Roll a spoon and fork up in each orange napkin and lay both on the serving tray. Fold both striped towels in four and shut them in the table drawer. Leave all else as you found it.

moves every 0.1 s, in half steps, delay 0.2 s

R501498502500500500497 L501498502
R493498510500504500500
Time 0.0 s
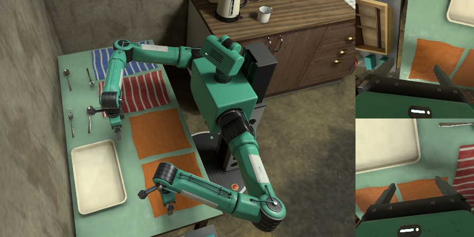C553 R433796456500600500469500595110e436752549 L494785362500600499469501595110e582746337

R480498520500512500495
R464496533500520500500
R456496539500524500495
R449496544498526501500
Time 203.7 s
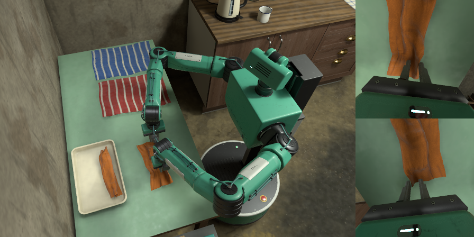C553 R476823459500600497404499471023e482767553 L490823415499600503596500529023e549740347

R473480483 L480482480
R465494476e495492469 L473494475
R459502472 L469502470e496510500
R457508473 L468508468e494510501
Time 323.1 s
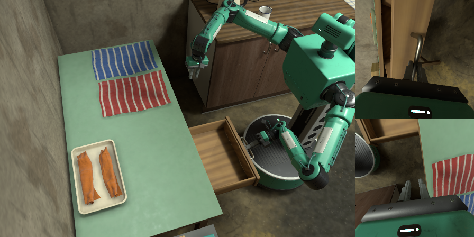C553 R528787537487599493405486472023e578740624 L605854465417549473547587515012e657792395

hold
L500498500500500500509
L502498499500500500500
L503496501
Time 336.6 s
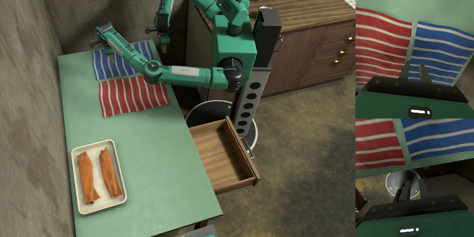C553 R485801607500600500470500596023e502731697 L408800582500600500471500596026e476762520

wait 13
B505506500
B514517500
B525529499
B530535499
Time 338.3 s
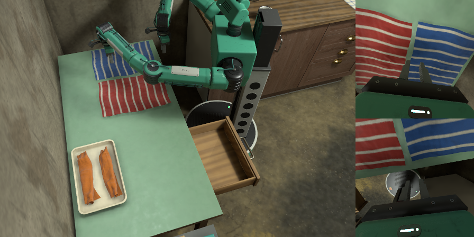C553 R484800605500600499470500596023e500731694 L406800580500600499471501596026e473762518

B530535499
B524528500
B513515500
hold
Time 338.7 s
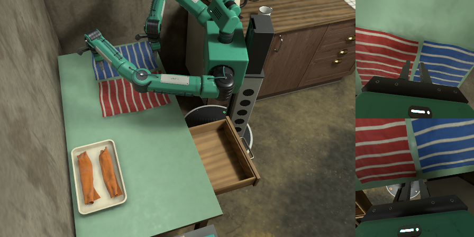C553 R470801590500600500471500596023e488731680 L392801565500600500471500596026e461762504

hold
hold
hold
hold
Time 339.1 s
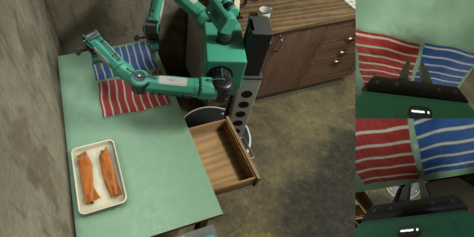C553 R471800590500600500471500596023e488731680 L393800566500600500471500596026e460762503

hold
hold
R504514500 L504512500500500500497
R505532502497500499500 L503532503497500499500
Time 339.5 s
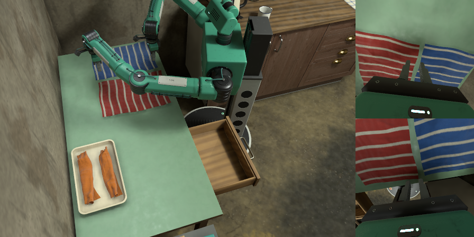C553 R470801589500600500471500596023e487731679 L392800565500600500471500596026e460762503

R508546503 L502548504
R508554503496502500500 L502554505496502500500
R510558502496502500500 L504558505496502500500
R510560502496502500500e492534508 L505560507496502500500
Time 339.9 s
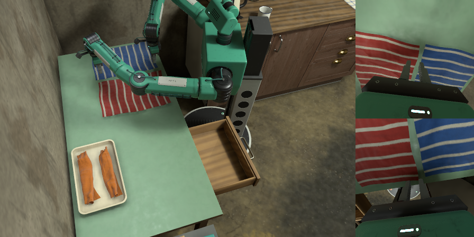C553 R471810590501600498471502596023e486737681 L392809566501600498471503596023e460766505

R511558504496502500500e494532507 L502560505497500499500
R510556502496500500500e494532507 L502556505497500499500
R510548502497500499500 L504548505497500499500
R507540501497502499500 L503538503497502499500
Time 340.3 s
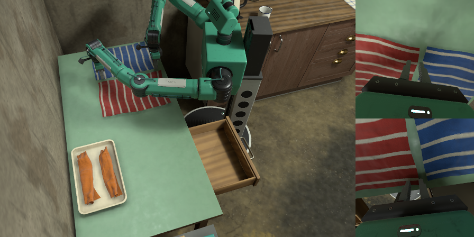C553 R473822591501600495472505596023e485743683 L392822568502600495472505596023e460773507

R504528500 L503526501
R504518498 L502516499
R504514498 L504514498
R502516499 L503516497
